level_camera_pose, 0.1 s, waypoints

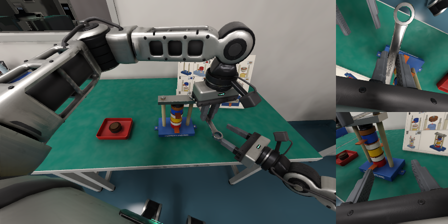R 213 360 241, -60 17 78, 79 1 61, 68. L 127 272 245, 2 100 1, -98 3 -21, 17. Base. Head 17 46. Camera 489, 0 72 70, 100 0 0
R553590310440517578579501561068 L532568311502600501402503479017 B500500500 E500500

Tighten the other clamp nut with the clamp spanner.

R553590310440516578580500561068 L516568311500600500403500523000 E499499
